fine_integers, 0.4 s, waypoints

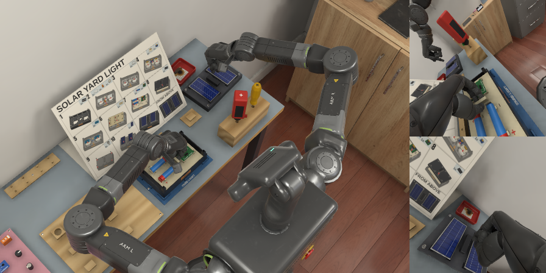R 548 -432 912, 0 1 -100, 100 7 0, 0, tips 22 44 81, 18 46 124, 6 44 74, -10 40 66, -22 39 59. L 413 -102 879, 2 2 -100, -1 100 2, 6, tips 15 -36 124, 24 -57 125, 6 -57 125, -10 -43 56, -22 -42 51. Base. Camera -116 462 2347, 30 -41 -86, -73 -68 6
54755,-43184,91227,-21382,-22977,-81,0,2154,4381,8051,1755,4573,12375,607,4363,7434,-988,4024,6610,-2204,3896,5948,41284,-10219,87866,-97,31175,251,562,1484,-3646,12445,2365,-5744,12528,629,-5671,12517,-1030,-4324,5601,-2200,-4160,5092,0,0,0

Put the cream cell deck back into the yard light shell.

54778,-43185,91221,-21383,-22978,-73,0,2193,4461,8083,1709,4790,12414,608,4347,7451,-994,4018,6636,-2198,3899,5940,41276,-10186,87740,-97,31185,262,1295,1485,-3401,12443,2363,-6046,12529,629,-6141,12484,-1064,-4276,5559,-2135,-4083,5151,10,-1,2
